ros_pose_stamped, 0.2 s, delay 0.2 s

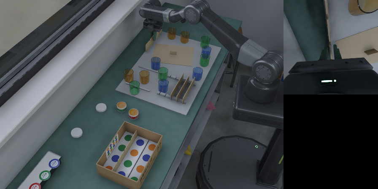R 712 -393 873, 0 0 -100, -98 18 0, 18. Base. Camera 310 1194 2066, 20 -66 -72, -96 -28 -1
pose: {position: {x: 0.7123, y: -0.3931, z: 0.8734}, orientation: {x: 0.641, y: -0.768, z: 0.000, w: 0.000}}
gripper: {position: 0.0178}
base: {forward: 0.0000, left: 0.0000, turn_left: 0.000}

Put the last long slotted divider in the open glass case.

pose: {position: {x: 0.7119, y: -0.3931, z: 0.8733}, orientation: {x: 0.641, y: -0.768, z: -0.001, w: 0.000}}
gripper: {position: 0.0000}
base: {forward: 0.0001, left: 0.0001, turn_left: 0.000}
